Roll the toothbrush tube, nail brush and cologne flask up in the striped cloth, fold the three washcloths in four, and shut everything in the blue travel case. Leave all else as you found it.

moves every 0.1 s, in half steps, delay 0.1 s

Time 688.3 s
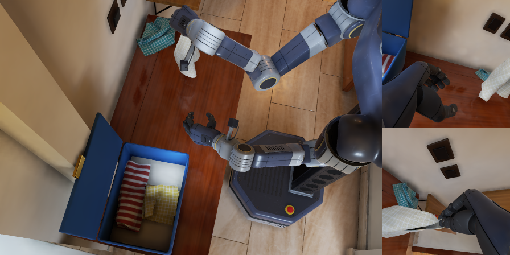C568 R494723426521581555416486552000t516545625i523553626m503546625r488547622l472549610e558739394 L507766367497553585600500504042t515482624i521425625m504424625r487424622l472423609e607768334

hold
hold
hold
hold
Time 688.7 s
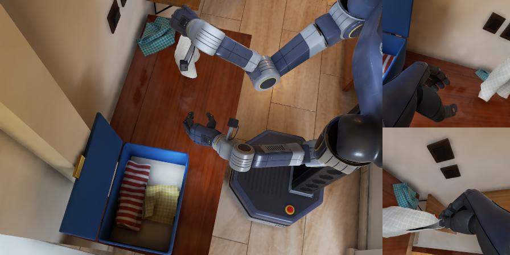C568 R494723426521581555416486552000t516545625i523553626m503546625r488547622l472549610e558740394 L507766367497553585600500504042t515482624i521425625m504424625r487424622l472423609e607768334

hold
hold
hold
hold
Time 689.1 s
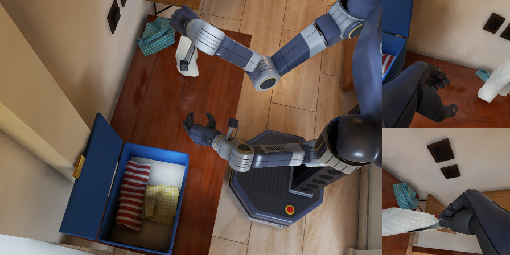C568 R494723426521581555416486552000t516545625i523553626m503546625r488547622l472549610e558740394 L507766367497553585600500504042t515482624i521425625m504424625r487424622l472423609e607768334

hold
hold
hold
hold
